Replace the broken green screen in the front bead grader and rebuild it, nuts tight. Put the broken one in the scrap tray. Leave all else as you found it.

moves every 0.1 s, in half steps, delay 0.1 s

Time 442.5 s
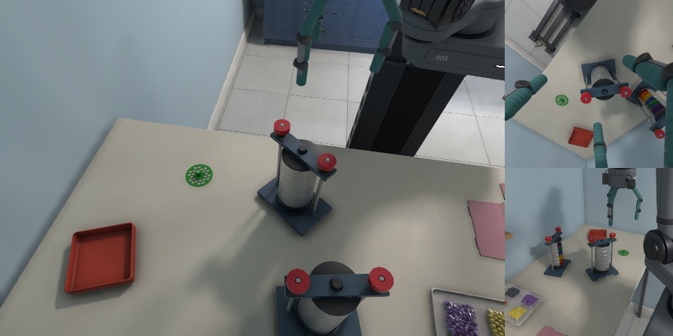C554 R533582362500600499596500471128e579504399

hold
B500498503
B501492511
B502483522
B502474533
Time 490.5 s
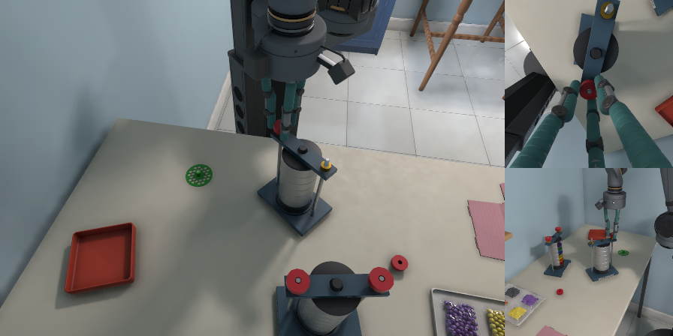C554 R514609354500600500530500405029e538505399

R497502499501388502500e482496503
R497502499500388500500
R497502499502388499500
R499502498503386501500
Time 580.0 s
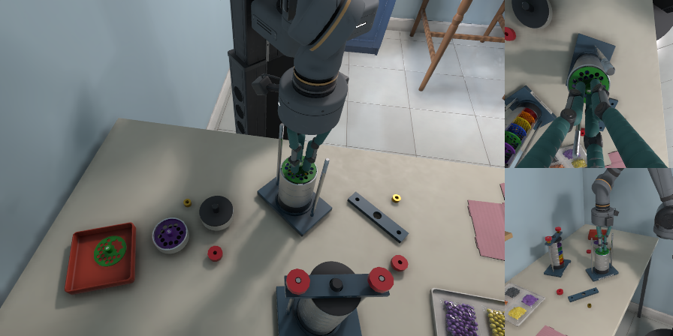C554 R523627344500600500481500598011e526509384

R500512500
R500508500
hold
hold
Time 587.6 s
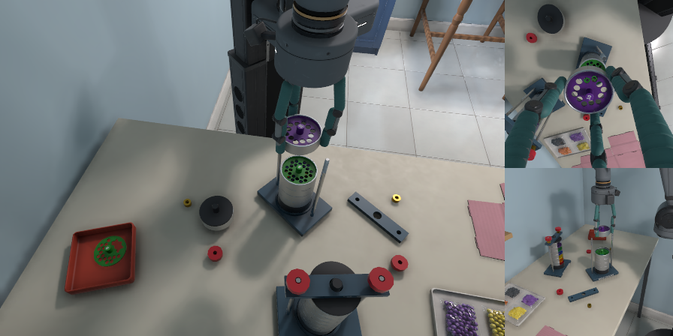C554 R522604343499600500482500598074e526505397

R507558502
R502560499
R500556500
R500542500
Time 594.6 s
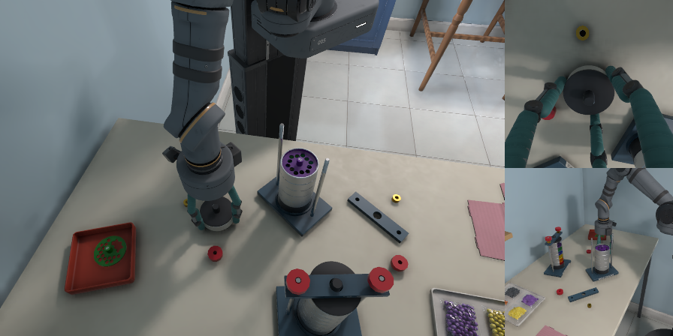C554 R479659334500600500481500598074e492534362

hold
R500488500
R500474500
R503456501
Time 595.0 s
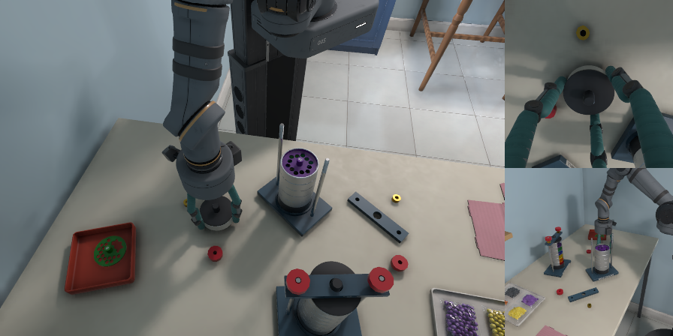C554 R479656334500600500481500598074e492532363

R505440502
R515424505
R526412507
R542404507
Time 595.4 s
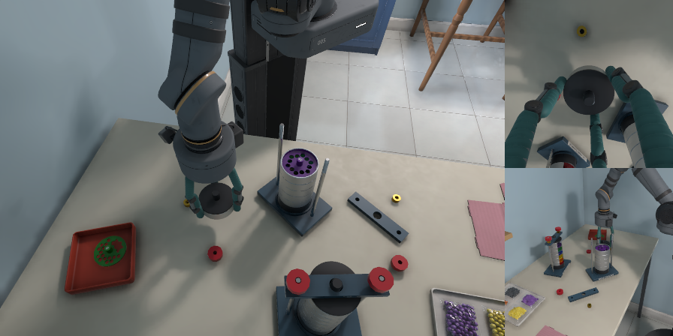C554 R482640335500600499481501598074e498522371

R554404511
R563406512
R568408514
R572410515
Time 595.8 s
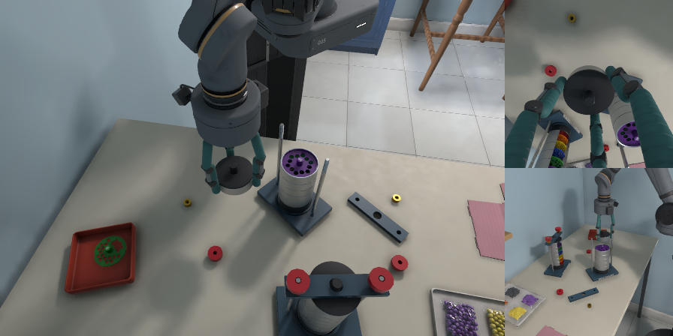C554 R497617338500600499481501598074e510511384

R572414515
R574422514
R572432515
R567450512
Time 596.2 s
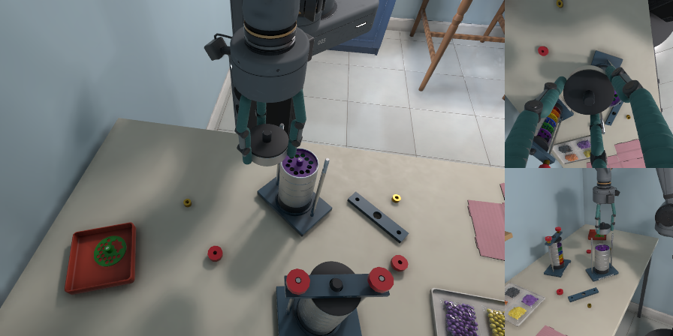C554 R511602341500600499481501598074e520506395

R558468511
R549490509
R537512507
R525534503500500500500
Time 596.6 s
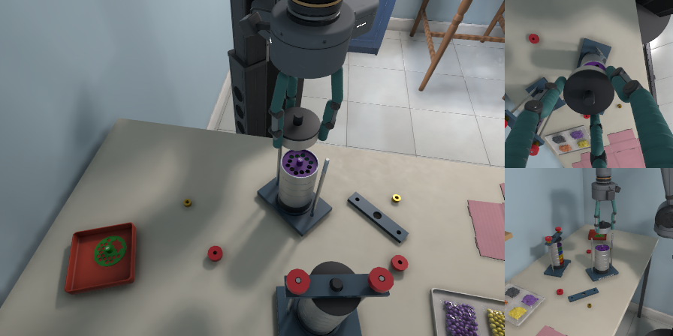C554 R522601343500600500481500598074e525505398

R516552502
R507558502
R503552501
R500538500
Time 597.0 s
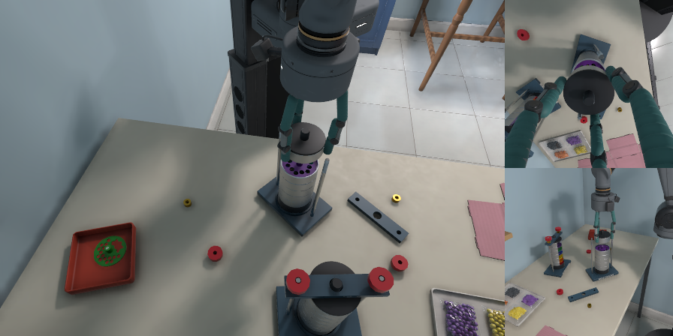C554 R523613344500600500481500598074e526506393

R500526500
R500512500
hold
hold
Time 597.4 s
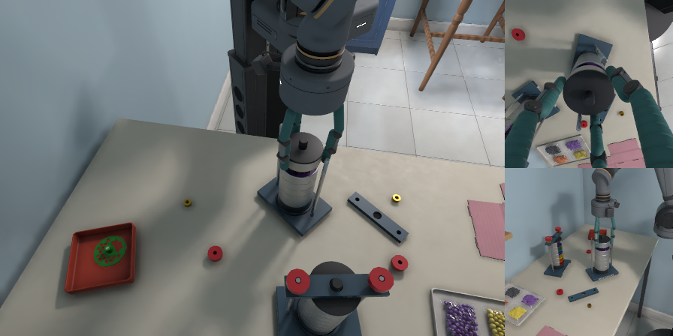C554 R523615344500600500481500598074e526506391

R500508500
R500516500
R500516500
R500512500
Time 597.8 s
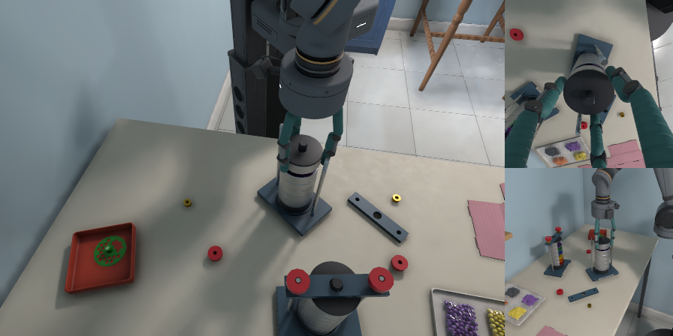C554 R523618343500600500481500598074e526507390

R501510502
R500510500
R500510500
R500508500
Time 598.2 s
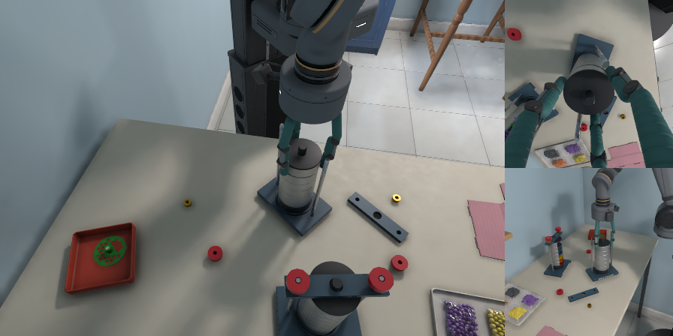C554 R523620344500600500481500598074e526507388

hold
R500502500
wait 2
R500502500500500500516
hold
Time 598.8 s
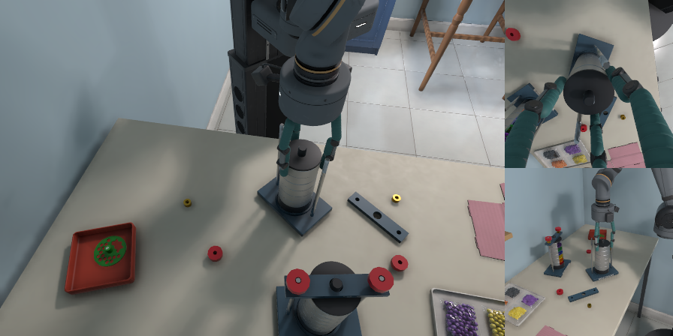C554 R523621344500600500481500598074e526508388

hold
hold
hold
hold
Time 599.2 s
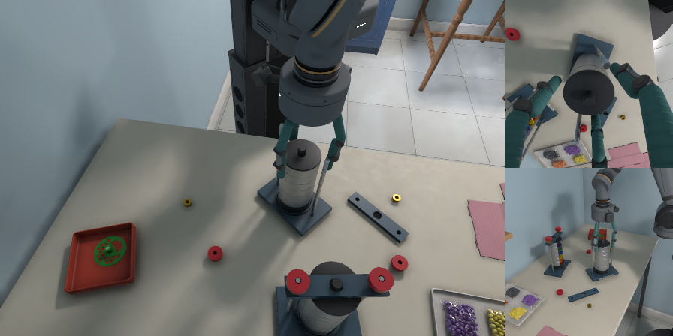C554 R523621344500600500481500598090e526508388

R500492500
R500478500
R500462500
R498448501
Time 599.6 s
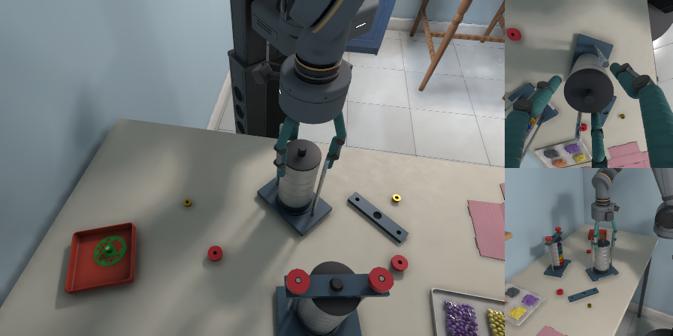C554 R524618344500600500481500598090e526507391

R504440499
R514440499
R534450493500500500496
R556464489
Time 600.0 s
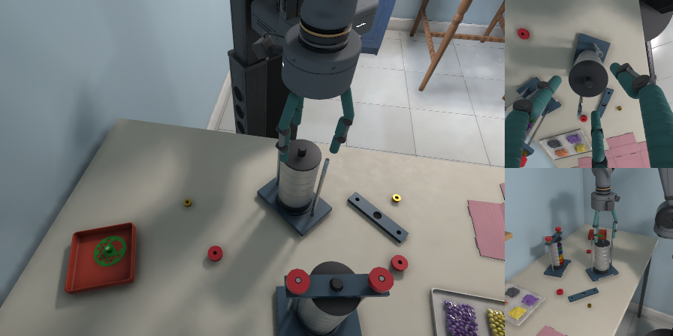C554 R525605343500600500481500598090e528505397

R580482484501500502491
R600498480
R609516481502500499493
R609532481
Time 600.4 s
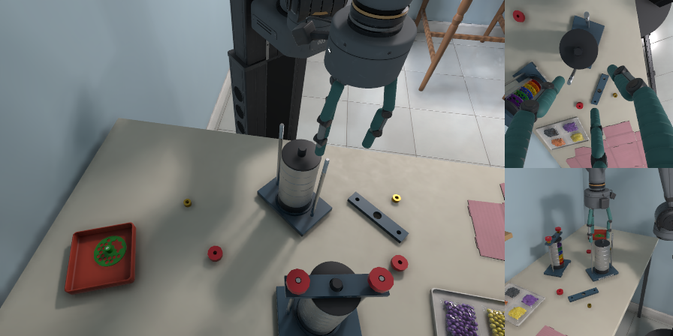C554 R547603340499600501481499598077e537506393

R598550481499500498493
R586570483
R570586487497500499492
R550600491
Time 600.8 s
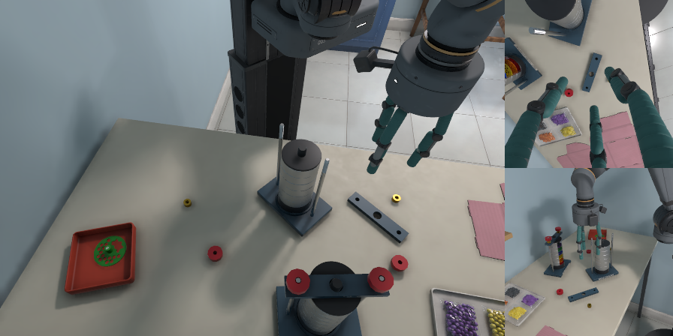C554 R566617336499600501481499598067e550511382

R532608494499500498493
R519608495
R509600496
R504586499
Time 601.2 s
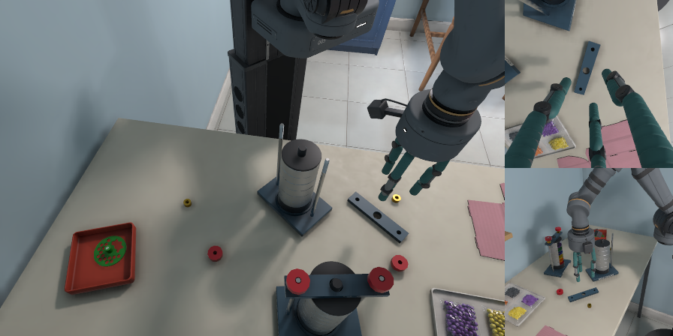C554 R571637335499600501481498598060e558520369

R500566500
R497544499
R497524499
R498510501
